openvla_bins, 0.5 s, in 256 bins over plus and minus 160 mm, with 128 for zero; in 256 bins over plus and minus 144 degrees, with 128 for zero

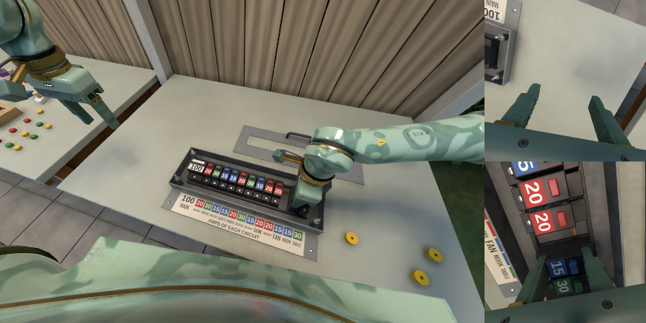R 156 96 459, 0 56 83, 31 -79 53, 43. L -353 -101 400, 0 56 83, -97 -19 12, 66. Base. Head 9 56. Camera 488, 0 -55 -83

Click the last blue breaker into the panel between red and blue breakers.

128 129 128 128 128 128 154 128 128 128 128 128 128 153 128 128 128 128 128
